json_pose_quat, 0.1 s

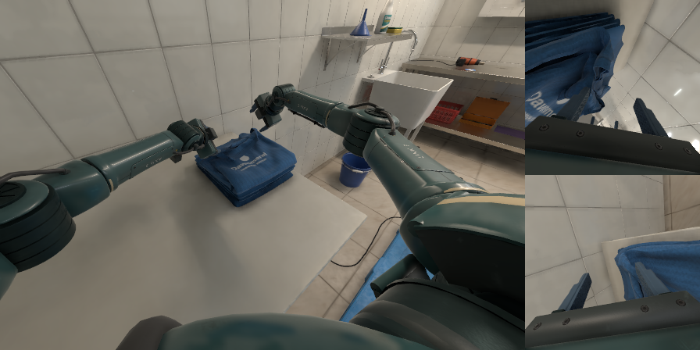R 766 -369 972, 75 8 -66, -64 -17 -75, 77. L 707 -157 962, 72 -46 -53, 65 16 74, 77. Base. Head -28 40. Camera 104 -40 1296, 68 -36 -64, -47 -88 0
{"right": {"position": [0.766, -0.369, 0.972], "rotation": [0.291, -0.707, 0.576, -0.291], "gripper": 0.077}, "left": {"position": [0.707, -0.157, 0.962], "rotation": [0.471, 0.636, 0.599, 0.119], "gripper": 0.077}, "base": [0.000, 0.000, 0.000], "head": [-0.489, 0.698]}

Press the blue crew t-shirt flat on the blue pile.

{"right": {"position": [0.771, -0.369, 0.977], "rotation": [0.309, -0.697, 0.571, -0.304], "gripper": 0.088}, "left": {"position": [0.712, -0.157, 0.968], "rotation": [0.480, 0.637, 0.587, 0.138], "gripper": 0.088}}
